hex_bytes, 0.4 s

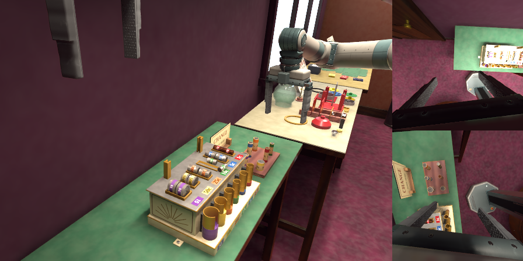R 333 380 969, 8 100 -1, 70 -6 -71, 128. L -123 88 417, 0 100 0, 33 0 94, 128. Base. Camera 673, 2 43 90, 100 -4 0

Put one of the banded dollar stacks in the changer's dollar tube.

47773C8489159704DB5007FC7F9800800800800000800800800
